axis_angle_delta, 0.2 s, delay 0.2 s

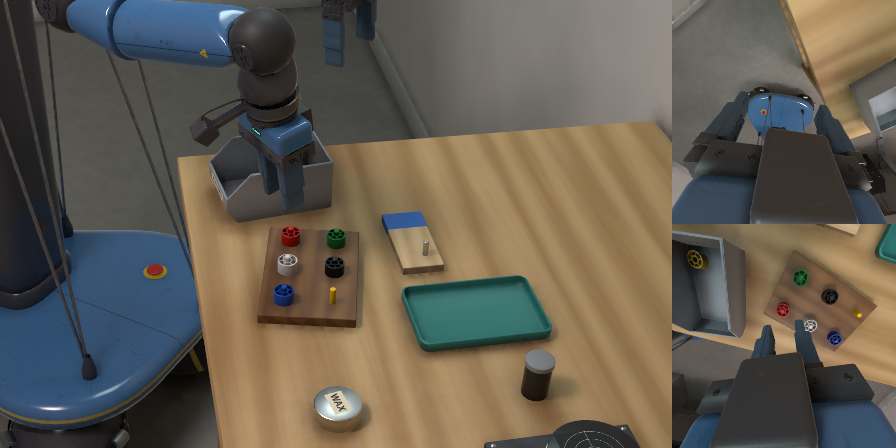R 611 -279 104, 4 16 -99, 90 -44 -3, 30. L 530 74 132, 5 -2 -100, 0 -100 2, 94. Camera 1172 -1301 902, -35 73 -59, 89 45 4

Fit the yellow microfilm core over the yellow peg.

right position: -3.9 8.1 0.0; rotation: 0.28 -0.10 0.95 16.2; gripper: 2.7
left position: 0.0 0.0 0.0
